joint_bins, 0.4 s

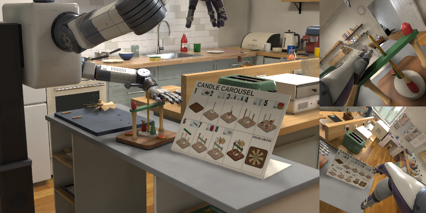R joints 23 101 13 119 99 -84 31, 408 -395 505, 0 0 -100, 100 0 0, 96, tips 15 -12 123, 21 106 124, 4 106 125, -13 107 122, -28 104 102. L joints 51 26 -65 68 120 -55 -82, 563 3 109, 0 -45 -89, 3 89 -45, 29, tips 55 -104 74, 27 -143 97, 4 -153 102, -18 -145 97, -40 -123 85. Torso joints 841. Base. Camera -543 -1424 563, 59 78 -23, 80 -60 0

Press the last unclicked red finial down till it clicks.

129 127 127 128 127 127 128 255 128 128 128 128 128 128 128 128 128 128 128 128 128 128 128 141 145 122 168 125 138 162 77 128 128 128 128 128 128 128 128 128 128 128 128 128 128 128 128 128 128 128
